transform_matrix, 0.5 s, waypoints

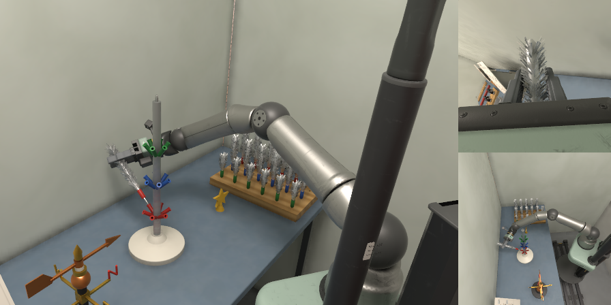R 673 459 190, 0 96 -27, 65 -20 -73, 31. Base. Camera -441 520 787, 83 -33 -45, -33 -94 8
matrix: 0.759 0.651 -0.002 0.673 0.176 -0.202 0.963 0.459 0.627 -0.732 -0.268 0.190; gripper: 0.031
base: 0.000 0.000 0.000

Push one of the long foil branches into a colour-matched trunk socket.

matrix: 0.758 0.652 -0.005 0.658 0.179 -0.201 0.963 0.451 0.627 -0.731 -0.270 0.180; gripper: 0.026
